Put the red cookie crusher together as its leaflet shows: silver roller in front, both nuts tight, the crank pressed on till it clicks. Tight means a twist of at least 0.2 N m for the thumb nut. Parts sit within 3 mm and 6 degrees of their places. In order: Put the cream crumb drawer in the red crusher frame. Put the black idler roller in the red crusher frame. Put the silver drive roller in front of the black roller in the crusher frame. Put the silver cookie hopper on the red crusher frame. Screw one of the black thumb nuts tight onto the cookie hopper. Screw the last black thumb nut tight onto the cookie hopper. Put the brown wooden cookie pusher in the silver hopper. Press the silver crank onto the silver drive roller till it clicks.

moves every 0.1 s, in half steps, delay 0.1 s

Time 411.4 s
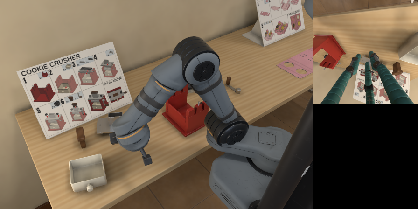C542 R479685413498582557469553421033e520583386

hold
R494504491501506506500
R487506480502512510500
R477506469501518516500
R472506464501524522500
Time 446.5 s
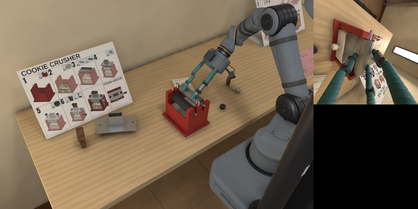C542 R532679471439566457522462410054e595593460

R502522500
R500512500
hold
hold
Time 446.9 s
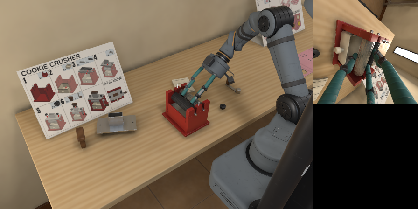C542 R532685471439566457522463410054e594595462

hold
R500500500500500500514
R500500500500500500510
hold
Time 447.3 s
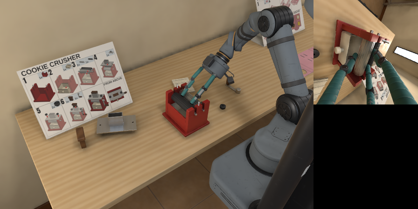C542 R532685471439567457522462410056e594595462

R502500500
hold
hold
R500500500
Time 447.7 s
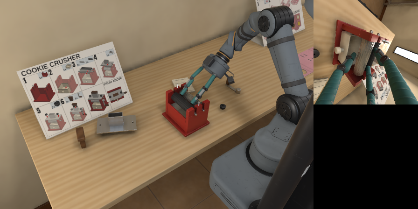C542 R532685471439567457522463410064e594595462

hold
hold
hold
R514486510
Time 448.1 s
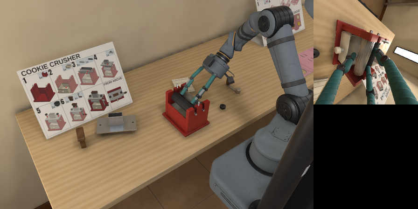C542 R532685471439567457522463410064e594595462

R527466520
R535444527506498501500
R528428524512492502496
R494424511521486503500
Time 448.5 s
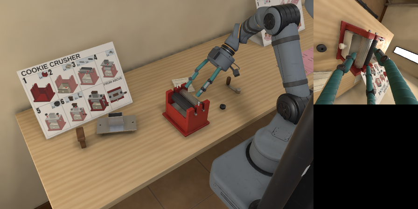C542 R538676475439568459523466409064e598593460

R455430495527480502500
R424450482529478502500
R411468477529478502500
R405484474529478502500
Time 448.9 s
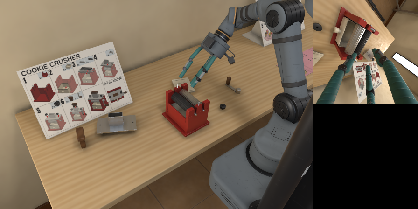C542 R527663473443574465536484408060e595586452

R405492474531478501500
R405500472528478500500
R407504472528478500500
R407510474528478500500
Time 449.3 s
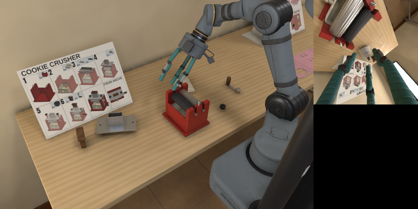C542 R507662468449581472552503414060e584584447

R407514472528478498500
R407518472528476498500
R409522472528476498500
R411528474526476496500
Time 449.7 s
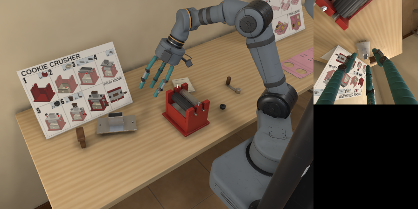C542 R487666462455587481566518427060e570585444

R413532475526474496500
R413538477525474494500
R420542478523476494500e421532488
R434544482521480495500e431536489
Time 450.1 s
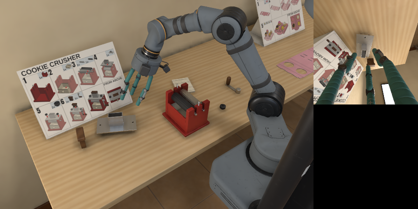C542 R469673456462592489580526446060e552589442

R453542487518482497500e448528490
R472534492512488498500
R488526498506492499500
R496514503504496499500
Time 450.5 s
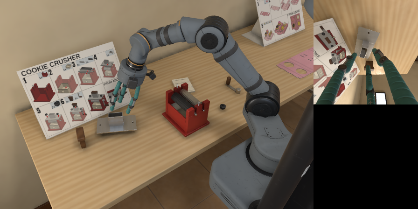C542 R460681453466594495586529459060e539595440

R500504502
hold
hold
hold
R494518499
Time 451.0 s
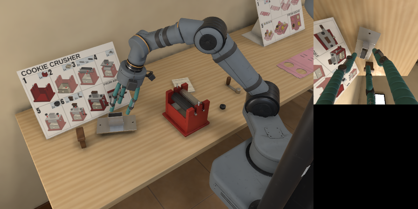C542 R459682454466594495587529460060e538596440

R488538498
R484546499
R484544499
R484540499
